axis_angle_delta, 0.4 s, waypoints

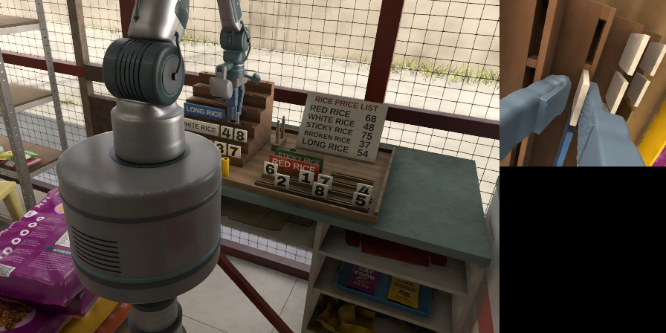R 515 35 138, -1 0 -100, -100 -2 1, 14. Base. Camera -620 -513 594, 82 35 -45, 41 -91 5

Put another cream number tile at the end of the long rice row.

position: -0.7 -1.9 4.2; rotation: 0.08 -1.00 0.00 0.1; gripper: 2.0
base: 0.0 0.0 0.0
